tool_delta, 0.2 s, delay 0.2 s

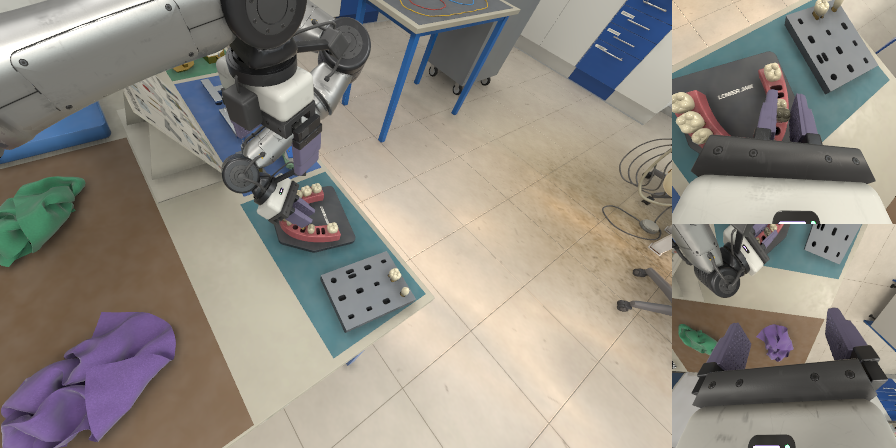R -43 276 318, 9 99 7, 80 -3 -60, 94. L 5 576 416, 81 57 -15, -18 0 -98, 18. Base. Camera 676, 11 82 57, 99 -13 0

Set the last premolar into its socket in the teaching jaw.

R500500500 L497500502500500500482
